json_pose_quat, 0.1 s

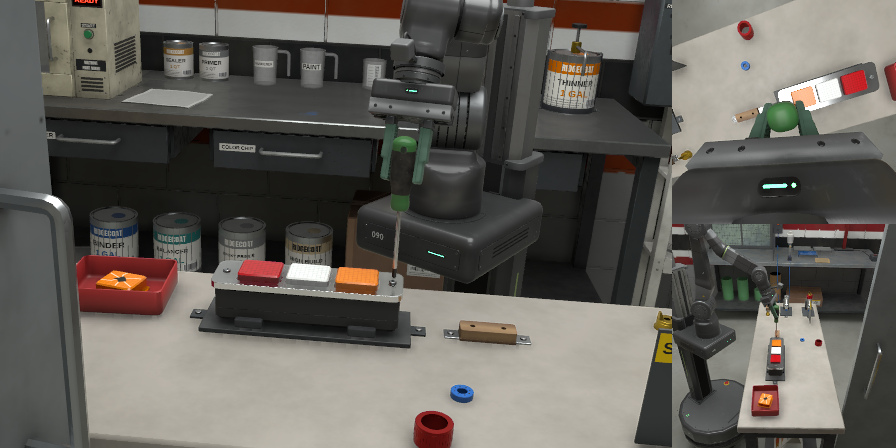R 460 154 238, 37 14 -92, 35 -94 0, 32. Base. Camera 1318 695 546, -75 -56 -36, -62 79 5
{"arm": {"position": [0.460, 0.154, 0.238], "rotation": [0.037, -0.964, -0.174, -0.199], "gripper": 0.032}, "base": [0.000, 0.000, 0.000]}

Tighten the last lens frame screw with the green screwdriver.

{"arm": {"position": [0.460, 0.154, 0.239], "rotation": [0.069, -0.921, -0.332, -0.190], "gripper": 0.023}}
